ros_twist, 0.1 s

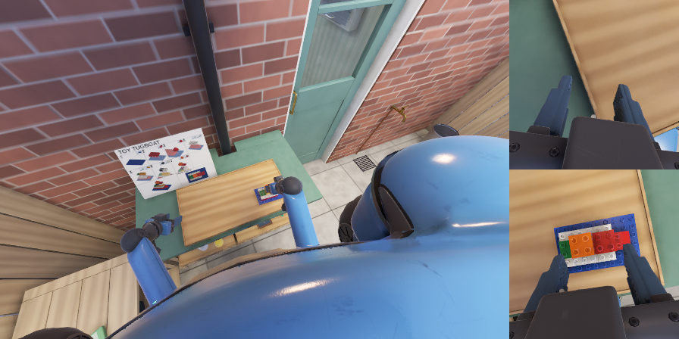R 414 -255 155, 48 -2 -88, -6 -100 0, 65. L 448 235 124, 50 -29 -82, -50 -87 0, 50. Base. Camera 95 -25 898, 51 -20 -84, -37 -93 0

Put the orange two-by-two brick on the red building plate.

right_twist: {linear: {x: -0.146, y: -0.074, z: 0.014}, angular: {x: 0.10, y: 0.66, z: 0.00}}
right_gripper: {position: 0.094}
left_twist: {linear: {x: 0.000, y: 0.000, z: 0.000}, angular: {x: 0.00, y: 0.00, z: 0.00}}
left_gripper: {position: 0.050}
cmd_vel: {linear: {x: 0.000, y: 0.000}, angular: {z: 0.00}}
